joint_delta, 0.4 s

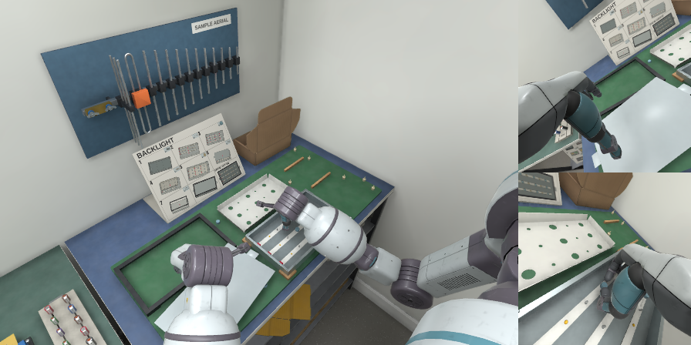R joints 26 5 -19 107 -29 -111 70, 618 -190 866, 0 1 -100, 43 -90 0, 7, tips 24 39 134, 27 78 135, 9 54 93. L joints 32 43 -22 127 30 -90 39, 592 241 1011, 0 -1 -100, -100 0 0, 85, tips 22 14 152, 22 -129 153, 8 -55 94. Torso joints 550. Base. Camera 162 448 1783, 52 -54 -65, -71 -70 1

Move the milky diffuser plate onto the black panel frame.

R514501495526504477467514t500489500i499511500m500500500 L458522521502494528508483t500490501i500518502m500500500 B500500500
